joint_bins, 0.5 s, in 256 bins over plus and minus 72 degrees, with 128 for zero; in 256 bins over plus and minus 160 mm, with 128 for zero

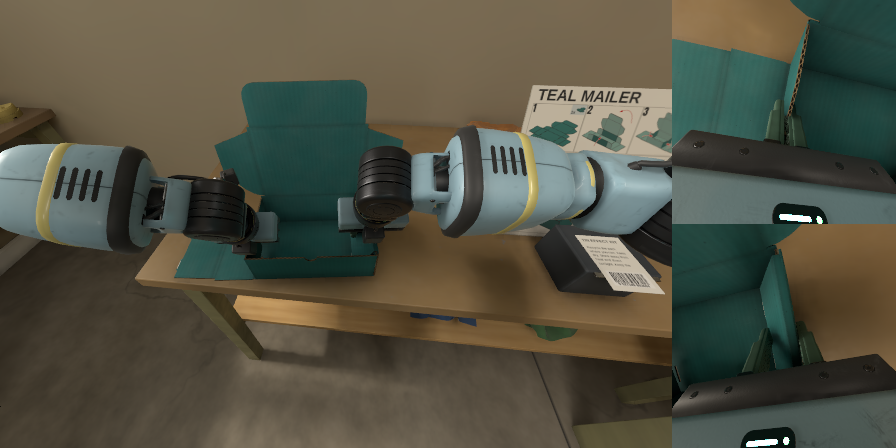R joints 124 24 -95 106 64 -81 82, 555 -58 51, 41 2 -91, 4 -100 0, 33. L joints 136 37 -118 116 58 -64 91, 560 160 25, 50 1 -87, 2 -100 1, 3. Torso joints 299. Base. Head 0 48. Camera 225 0 438, 67 0 -74, 0 -100 0

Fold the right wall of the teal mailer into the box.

126 126 127 117 135 131 119 57 128 128 128 128 128 128 128 7 128 128 128 128 128 128
